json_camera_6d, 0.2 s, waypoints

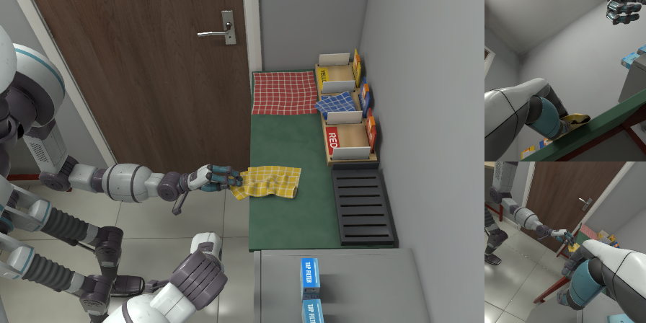R -79 264 996, 8 62 78, 4 -78 62, 36, tips 21 30 153, 30 86 154, 6 86 155. L -19 72 1363, 99 16 6, -14 60 79, 0, tips 19 -47 153, 26 -62 154, 6 -62 155. Base. Camera 1125, -8 -62 -78
{"right": {"position": [-0.079, 0.264, 0.996], "rotation": [-0.996, 0.024, 0.089, 0.037, -0.784, 0.620], "gripper": 0.036, "thumb": [0.021, 0.030, 0.153], "index": [0.030, 0.086, 0.154], "middle": [0.006, 0.086, 0.155]}, "left": {"position": [-0.019, 0.072, 1.363], "rotation": [-0.085, 0.787, -0.611, -0.144, 0.597, 0.790], "gripper": 0.000, "thumb": [0.019, -0.047, 0.153], "index": [0.026, -0.062, 0.154], "middle": [0.006, -0.062, 0.155]}, "base": [0.000, 0.000, 0.000]}

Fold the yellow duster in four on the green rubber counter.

{"right": {"position": [-0.079, 0.264, 0.995], "rotation": [-0.996, 0.025, 0.090, 0.036, -0.785, 0.619], "gripper": 0.037, "thumb": [0.021, 0.030, 0.153], "index": [0.030, 0.086, 0.154], "middle": [0.006, 0.086, 0.155]}, "left": {"position": [-0.019, 0.072, 1.363], "rotation": [-0.090, 0.788, -0.610, -0.134, 0.597, 0.791], "gripper": 0.000, "thumb": [0.023, -0.062, 0.148], "index": [0.029, -0.054, 0.151], "middle": [0.006, -0.062, 0.154]}, "base": [0.000, 0.000, 0.000]}
